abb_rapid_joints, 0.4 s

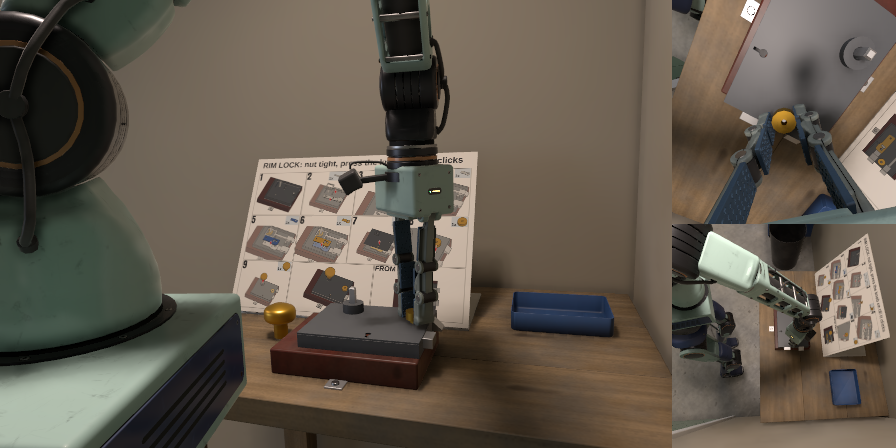R joints 65 34 38 117 -32 40 -130, 387 -239 81, 0 0 -100, 84 55 0, 25. Torso joints 435. Base. Camera -299 -247 304, 97 15 -16, 15 -99 -5
MoveAbsJ [65.2,34.4,37.9,116.6,-32.5,39.9,-129.7], vmax, fine, tool0;
g_MoveTo 25.0;
Set_torso [435.0];
Set_base [0.0,0.0,0.0];

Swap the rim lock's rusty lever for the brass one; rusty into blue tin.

MoveAbsJ [65.3,34.2,38.0,116.3,-32.1,40.3,-129.7], vmax, fine, tool0;
g_MoveTo 35.2;
Set_base [0.0,0.1,0.0];
